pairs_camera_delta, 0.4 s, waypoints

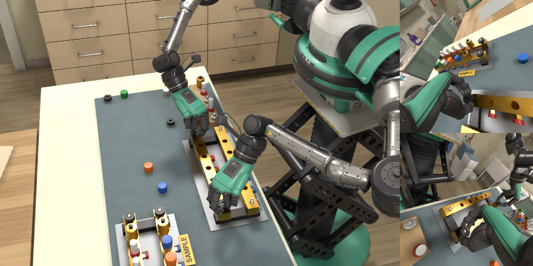R -10 -14 1357, 1 75 66, 70 47 -54, 20, tips 14 29 124, 24 62 126, 6 65 125, -10 41 60, -21 40 55. L 58 175 1134, 1 76 65, 68 -48 55, 20, tips 15 -29 124, 24 -64 125, 6 -65 125, -9 -40 61, -20 -39 55. Base. Camera 945, 0 -76 -65

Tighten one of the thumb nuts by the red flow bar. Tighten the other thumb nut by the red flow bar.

R: position x=-1 y=+1 z=+0 rotation rx=+0.4 ry=+31.8 rz=+28.1 grip=-15 thumb thumb_x=+4 thumb_y=+15 thumb_z=-4 index index_x=-2 index_y=-8 index_z=-3 middle middle_x=+0 middle_y=-9 middle_z=-3 ring ring_x=+0 ring_y=+1 ring_z=-4 little little_x=+0 little_y=+1 little_z=-3 | L: position x=-1 y=+0 z=+0 rotation rx=+0.4 ry=+32.1 rz=+28.1 grip=-16 thumb thumb_x=+0 thumb_y=-15 thumb_z=-4 index index_x=-1 index_y=+7 index_z=-2 middle middle_x=+0 middle_y=+6 middle_z=-2 ring ring_x=-1 ring_y=-1 ring_z=-3 little little_x=+0 little_y=-1 little_z=-3 | base forward=+0 left=+0 turn_left=+0.0
